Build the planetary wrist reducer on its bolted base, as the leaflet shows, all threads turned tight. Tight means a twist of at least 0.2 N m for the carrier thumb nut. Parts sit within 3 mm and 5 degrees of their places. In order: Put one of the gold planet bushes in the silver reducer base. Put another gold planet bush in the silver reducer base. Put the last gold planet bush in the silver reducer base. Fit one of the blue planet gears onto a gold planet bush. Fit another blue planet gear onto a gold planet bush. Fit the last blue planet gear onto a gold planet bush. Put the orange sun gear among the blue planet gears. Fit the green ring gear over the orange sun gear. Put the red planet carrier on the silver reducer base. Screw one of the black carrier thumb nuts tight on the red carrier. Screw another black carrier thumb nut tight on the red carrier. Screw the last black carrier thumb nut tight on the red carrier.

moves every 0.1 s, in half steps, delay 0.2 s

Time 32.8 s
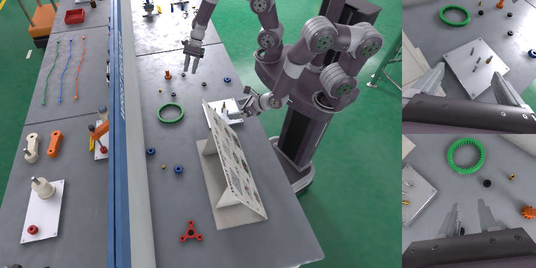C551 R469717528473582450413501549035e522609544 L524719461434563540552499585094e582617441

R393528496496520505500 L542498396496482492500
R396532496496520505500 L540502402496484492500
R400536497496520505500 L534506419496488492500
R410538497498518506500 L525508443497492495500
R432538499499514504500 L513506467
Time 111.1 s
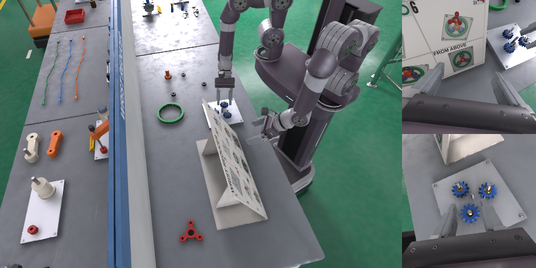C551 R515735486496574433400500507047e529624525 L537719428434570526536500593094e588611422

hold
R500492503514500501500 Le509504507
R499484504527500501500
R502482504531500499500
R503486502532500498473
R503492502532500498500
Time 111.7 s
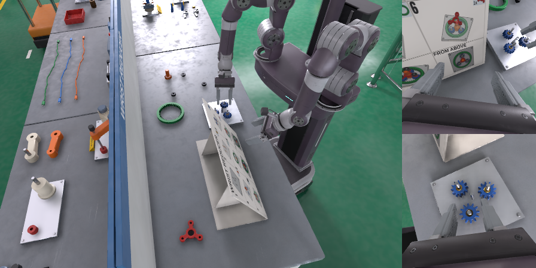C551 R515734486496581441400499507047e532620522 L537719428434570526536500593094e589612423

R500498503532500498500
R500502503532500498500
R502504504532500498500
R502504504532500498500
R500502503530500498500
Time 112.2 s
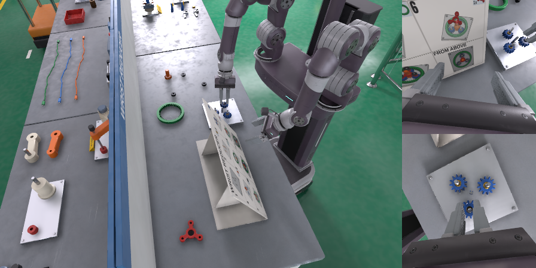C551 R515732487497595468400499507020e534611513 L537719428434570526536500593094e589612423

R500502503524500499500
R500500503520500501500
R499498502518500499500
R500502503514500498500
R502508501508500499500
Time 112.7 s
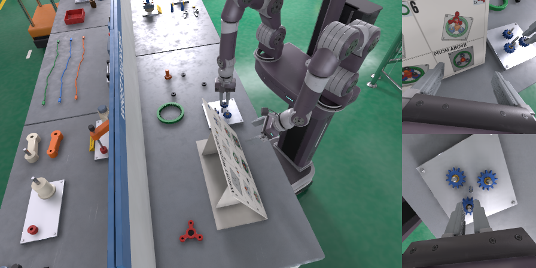C551 R515733488499600493400499506020e527607499 L537719428434571526536500593094e589612423

R500506500
R500506500
R500508500
R502508501
R502508501
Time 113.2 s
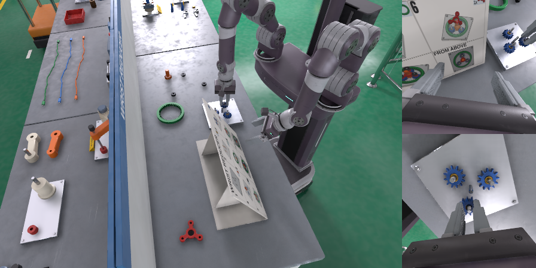C551 R515735489500600500400500506020e523608494 L537719428434570526536500593094e589612423

R502510501
hold
hold
hold
R500514500
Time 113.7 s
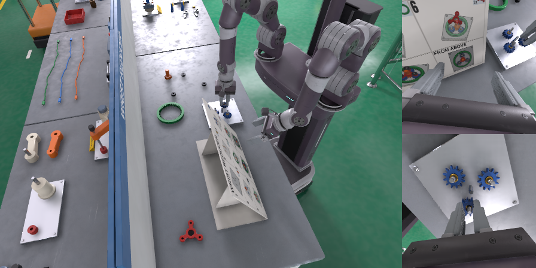C551 R515736489499600500400499506020e523609494 L537719428434570526536500593094e589612423

R500518500501500498500
R500520500503500500500
hold
R500520500
hold
hold
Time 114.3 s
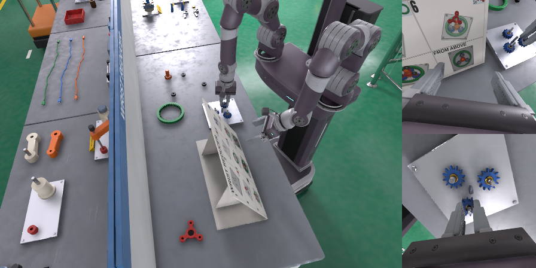C551 R515736489497600501400497506020e524609493 L537719428434570526536500593094e589612423

R500522500
R500520500
hold
hold
hold
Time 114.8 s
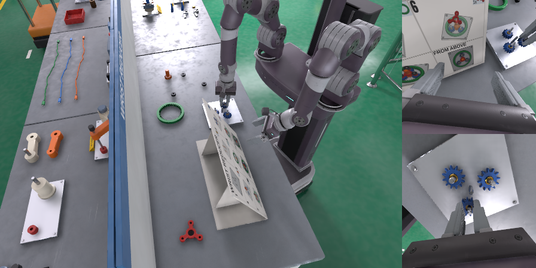C551 R515736489497600501400497506020e524610493 L537719428434570526536500593094e589612423

R500520500
R500522500
hold
R500522500
R500522500501500498500
R500522500
R500522500
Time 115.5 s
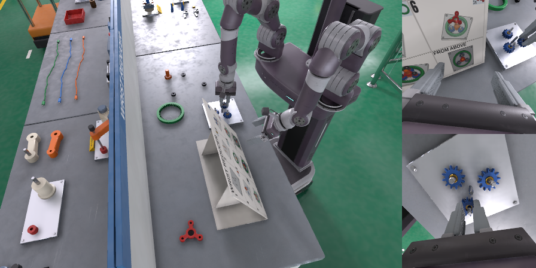C551 R515737489497600501400497506020e524610493 L538719428434570526536500593094e589612423

hold
R500522500499500494500
hold
hold
hold
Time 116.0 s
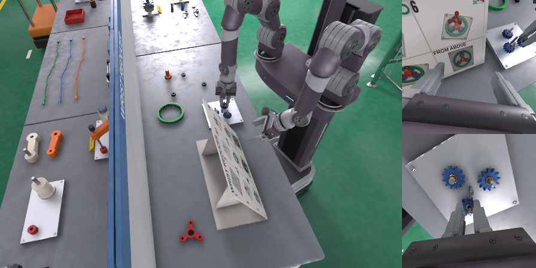C551 R515737489496600502400496506020e524610493 L538719428434570526536500593094e589612423

R500522500500500497500
R500522500498500499500
R500524500500500497500
R500522500501500496500
R500522500502500494500
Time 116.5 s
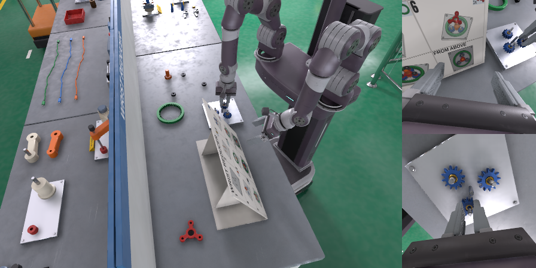C551 R515737489496600502400496506020e525611494 L538719428434570526536500593094e589612423

R500522500502500494500
hold
R500522500500500497500
hold
R500522500498500496500
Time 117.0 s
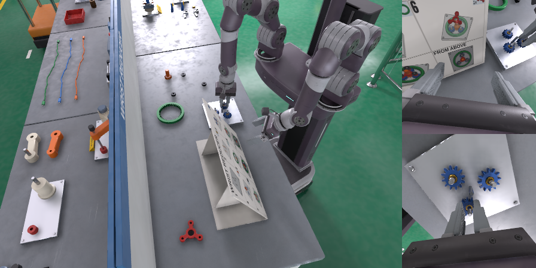C551 R515737489497600503400497506020e524611492 L538719428434570526536500593094e589612423

hold
hold
R500522500500500497500
R502524501498500499500
hold
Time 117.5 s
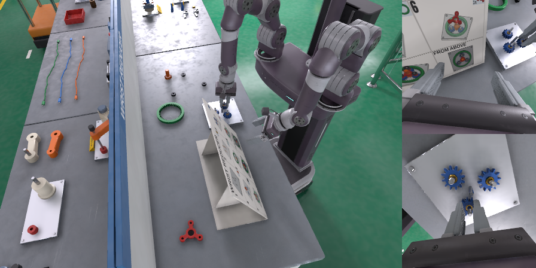C551 R515737489496600502400496507020e524611493 L538719428434570526536500593094e589612423

R502524501501500496500
R502522501504500495500
R502522501504500495500
hold
R502522501498498496500
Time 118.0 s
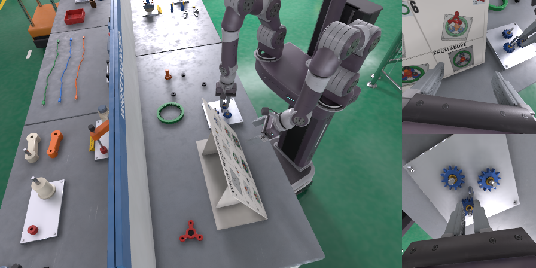C551 R515738489496600503400495507020e525611493 L537719428434570526536500593094e589612423

hold
hold
hold
R502522501500500497500
R502524501
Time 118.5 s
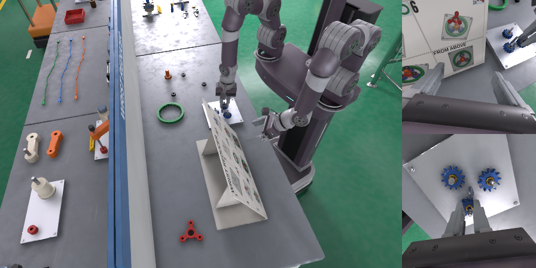C551 R515738489496600502400495506020e525611493 L537719428434570526536500593094e589612423

hold
R502524501502500497500
R502524501504500495500
R502524501504500495500
hold
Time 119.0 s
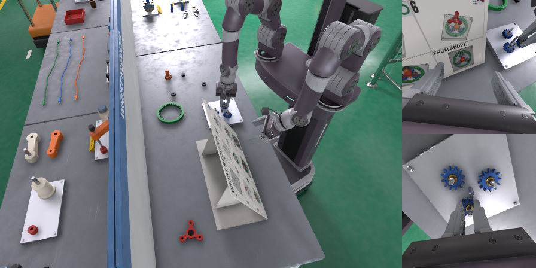C551 R515738489495600503400495506020e526612493 L537719428434570526536500593094e589612423

R502524501500500497500
hold
R502524501500500497500
hold
hold
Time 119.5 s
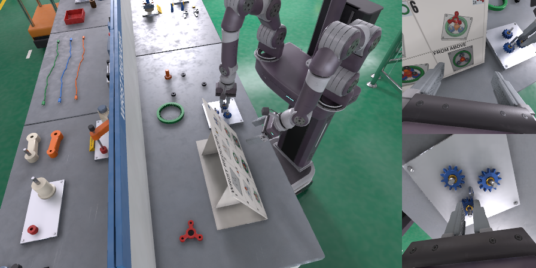C551 R515738489496600503400495506020e525612493 L538719428434570526536500593094e589612423

R500504500
R500486500
R500482500
hold
hold
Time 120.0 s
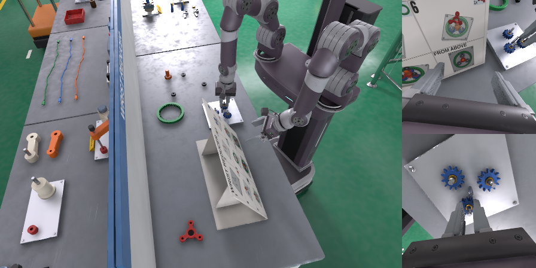C551 R515736488497600503400497506020e524610492 L537719428434571526536500593094e589612423

hold
hold
hold
hold
R499482502
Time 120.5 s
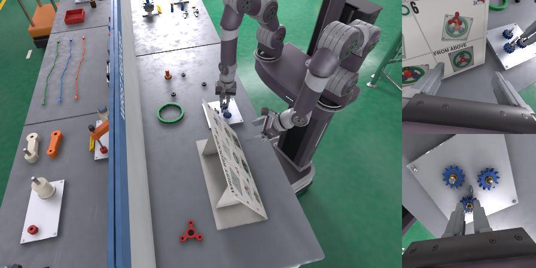C551 R515736489497600503400497506020e524609492 L537719428434570526536500593094e589611423

R498468503497502500500
R497474507496504499500
R490482513494506501500
R487486513494508501500
R487486513494508501500
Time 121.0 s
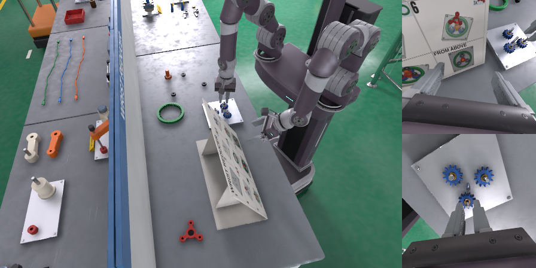C551 R514731489497600501400497508020e525605494 L537719428434570526536500593094e589612423

R487486513494506501500
R477484520493508499500
R457482538489516501500e488490557
R440482552483522502524
R430484565481526505500
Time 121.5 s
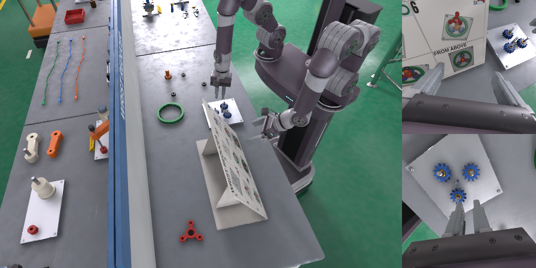C551 R508727494496600494401497516020e524602502 L537719428434570526536500593094e589612423

R424486567479528507500
R421488567478528508500
R421490567480528509500
R421492567481528511500
R419494569481528511500
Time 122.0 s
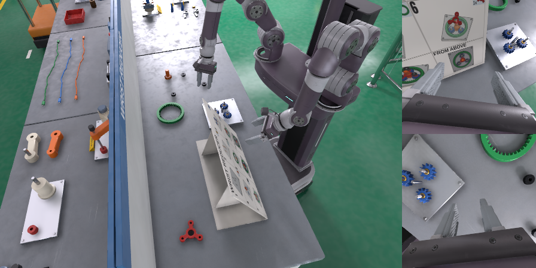C551 R489724511488596477409499541044e518602523 L537719428434570526536500593094e589612423

R417496569480528512500
R417498569480530515500
R417500569482530516500
R419500569483528515500
R417502569483528518500
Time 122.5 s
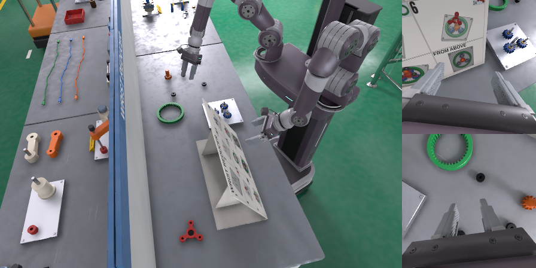C551 R467723529470589465423500564044e513608540 L537719428434570526536500593094e589612423

R417506569485528519500
R419508569485528519500
R426510564488528518500
R439514551490522515500
R458514533493516512500
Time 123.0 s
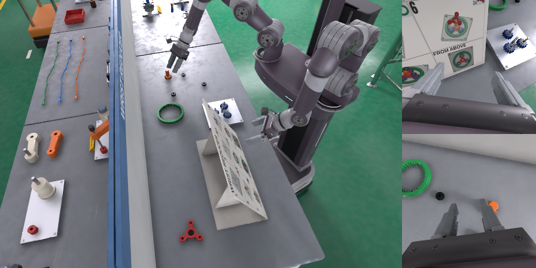C551 R445725548449577462441501581044e508620553 L537719428434571526536500593094e589612423

R479506517
R493500502
R500498497502502501500
R502498497
hold
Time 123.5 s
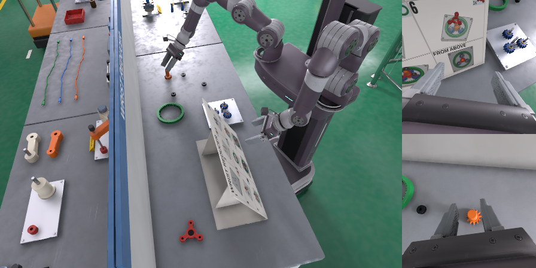C551 R437728554441572464449501586044e505627558 L537719428434571526536500593094e589612423

R501500498
R501510498499498502500
R503522500499496502500
R503528502500496500500
R500528503502496501500
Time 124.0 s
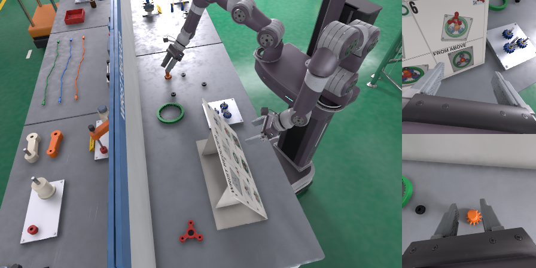C551 R437730554440572464449500586044e504628558 L537719428434571526536500593094e589612423

R502522501
R503514500
R503506500500500500500
R503502500
hold
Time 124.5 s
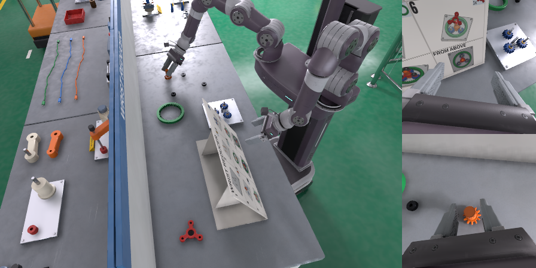C551 R437736555441572463447500585044e502634560 L537719428434571526536500593094e589612423

hold
R501498498500500500460
R501498498500500500460
R503498500500500500474
hold
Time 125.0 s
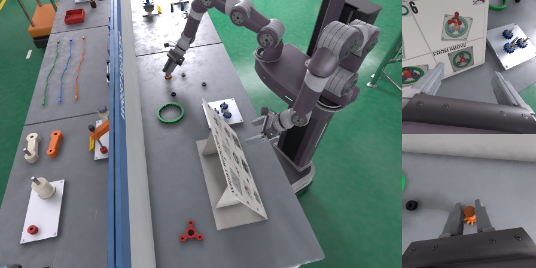C551 R437737555441572463447500585020e502635560 L537719428434571526536500593094e589612423

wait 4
R503496500
hold
hold
R502478497502498501500
R508460493502496501500
R523446477500490500500
R541444458500484500500
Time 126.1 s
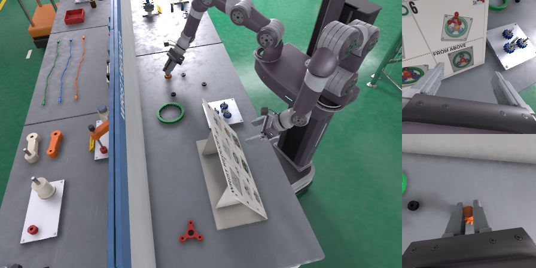C551 R437734555441572463446499584020e502634560 L537719428434571526536500593094e589612423

R557450441500478500500
R570460425498476499500
R578470419498474499500
R580476416498474499500
R582482417498474499500
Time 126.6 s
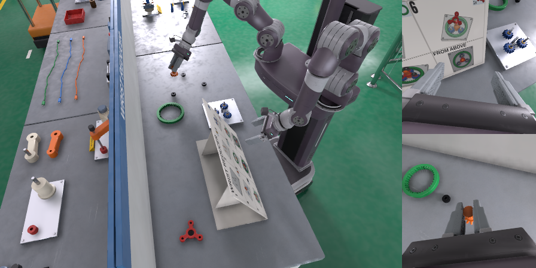C551 R450722541448572454433499575019e508620555 L537719428434571526536500593094e589612423

R583486415498474499500
R583488415498474499500
R583490415498474499500
R583494415498474499500
R582496417500474500500
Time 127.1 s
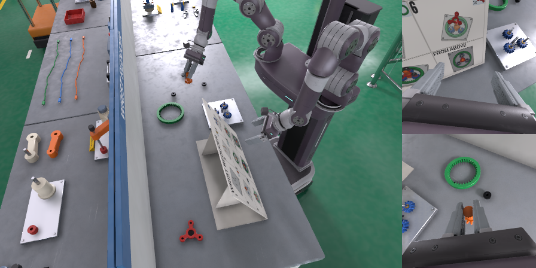C551 R471718519460572444418499558019e514610546 L537719428434571526536500593094e589612423

R585498417500474500500
R585500417498476499500
R585504417498476499500
R583506418498474499500
R581510421498474499500
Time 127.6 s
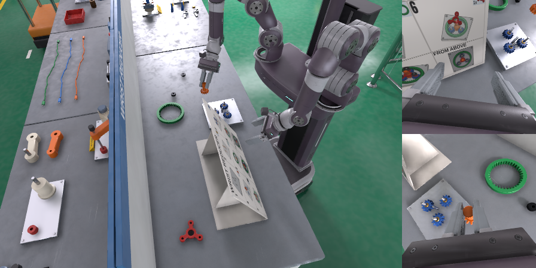C551 R492717497473572436408499539019e516607535 L537719428434571526536500593094e589612423

R576514425498476499500
R562516442500482500500
R545516459500486500500
R525510479
Re530506501
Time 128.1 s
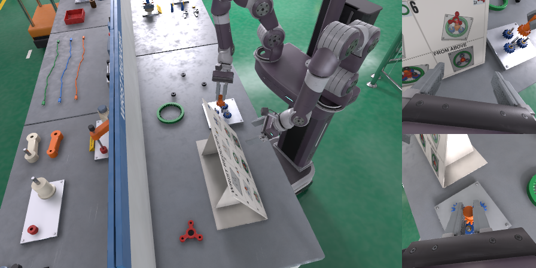C551 R510721479486573433402500520019e515609519 L537719428434571526536500593094e589612423

Re534502509
Re534502509
Re535502507
Re534500509
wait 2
R502500501
R499504502
R499508502
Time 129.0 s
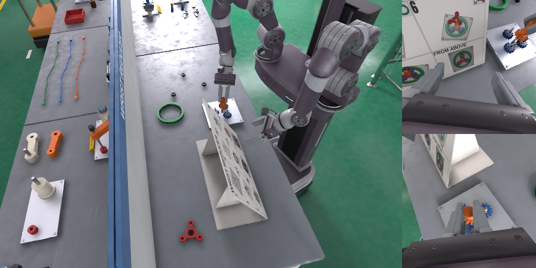C551 R512722477488572432402500518019e514611516 L537719428434570526536500593094e589612423

R499510502e498512503
R499510502
R502508501
R503508500
R503510500
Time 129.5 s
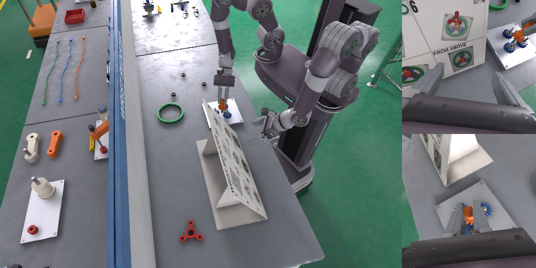C551 R511725477488572432402500518019e513614516 L537719428434571526536500593094e590612423

R502510501
R502508501
R503508500
R503508500
R503510500
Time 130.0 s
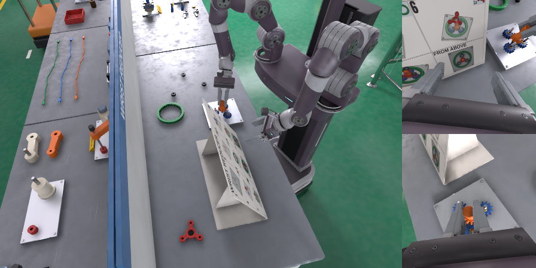C551 R511728477488572432402500518019e511617516 L537719428434571526536500593094e590612423

R502510501
R503508500
R503508500
R503510500
R503510500
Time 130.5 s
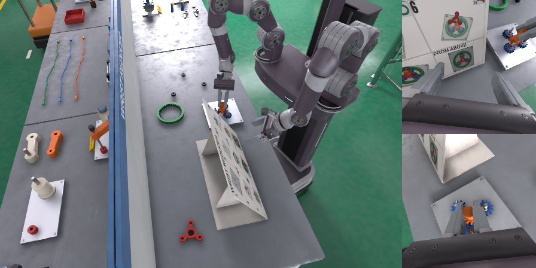C551 R511730477488572432402500518019e509620516 L537719428434571526536500593094e590612423

R503508500
R503508500
R503498500
hold
hold
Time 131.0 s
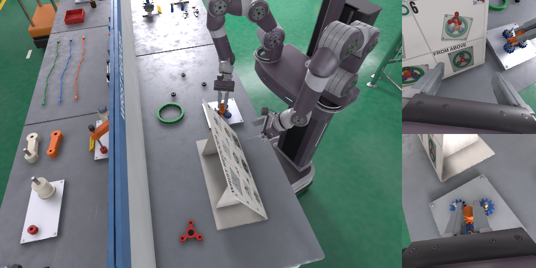C551 R511732478488572432402500518019e507622516 L537719428434570526536500593094e590612423

hold
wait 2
R503498500500500500510
R503498500498498499507
hold
R502498501499500502500
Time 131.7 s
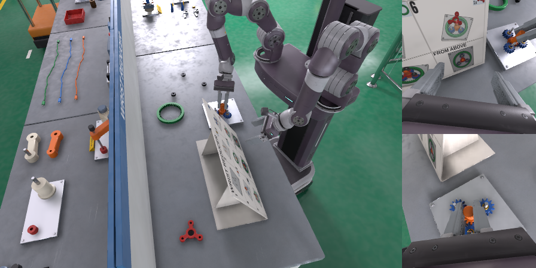C551 R511732477488572432402500518029e508622515 L537719428434571526536500593094e590612423

Re513496500
hold
hold
R500498500
hold
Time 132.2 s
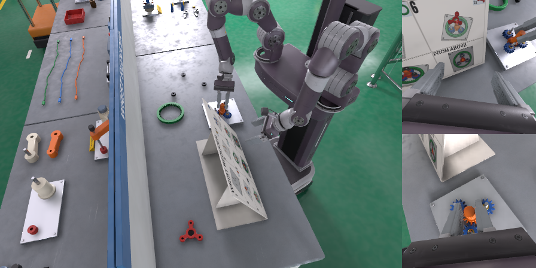C551 R512732477488572432401500517026e508622516 L537719428434571526536500593094e590612423

hold
hold
R502480501
R502462501e535458505
R497448500501502498500e558442508 Le502500501
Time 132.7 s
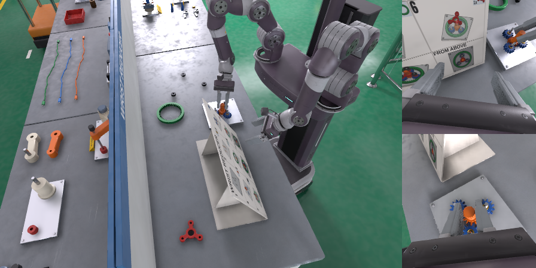C551 R511732477488572432401500517026e508622516 L537719428434571526536500593094e590612423

R486438499e564436510
R463442498503504500500e549444509
R439456500503506500513
R417476498501506498500
R404492498500506500500
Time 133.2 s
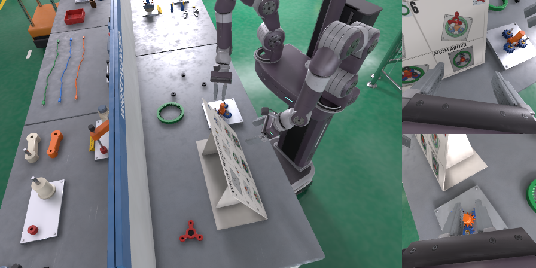C551 R506718477486573433402500520029e521608518 L537719428434570526536500593094e590612423

R400506500502506501500
R403516499503506500500
R406528499503508500500
R410538500502508501500
R420550500502508501500
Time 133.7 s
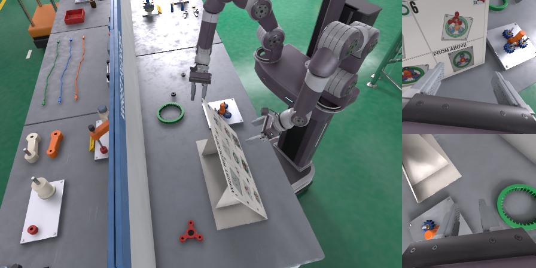C551 R480719477484574435403501525039e515610518 L537719428434570526536500593094e589612423

R433556500502508501500
R454552499502506501500
R474542500502504501500
R492522501
R500506500
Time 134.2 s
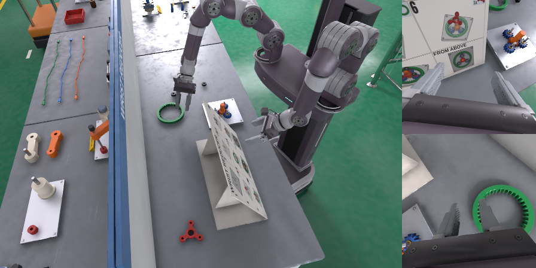C551 R462732477481575437405501530039e502624517 L537719428434571526536500593094e589612423

hold
hold
R500512503
R496526505502502501500
R496532505
